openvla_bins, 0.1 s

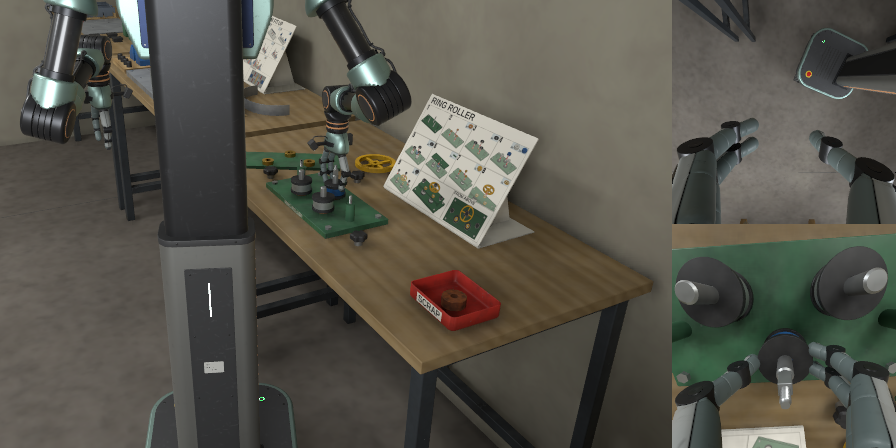R -2 -117 1936, -3 90 44, -49 -40 78, 51, tips 0 -34 145, 12 33 146, -12 34 146. L -607 -224 1852, -3 89 45, 45 41 -79, 55, tips 0 37 145, 12 -35 147, -12 -36 147. Base. Camera 1687, 3 -89 -45

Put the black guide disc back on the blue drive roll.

128 128 128 128 128 128 114 128 123 129 128 132 128 128 132 128 128 128 128 128 128 128 114 128 128 128 128 128 128 128 128 128 128 128 128
